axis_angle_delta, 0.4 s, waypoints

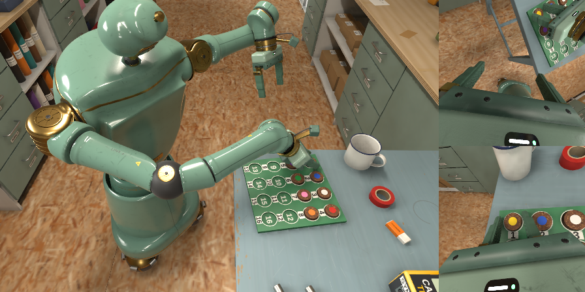R 608 264 27, 37 62 -69, 86 -51 0, 43. L 392 336 152, 36 -11 -92, 8 -99 15, 110. Camera 792 -361 709, -46 51 -73, 74 67 0

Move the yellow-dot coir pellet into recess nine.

right position: 0.0 0.0 0.5; gripper: 3.3
left position: 0.0 0.0 0.0
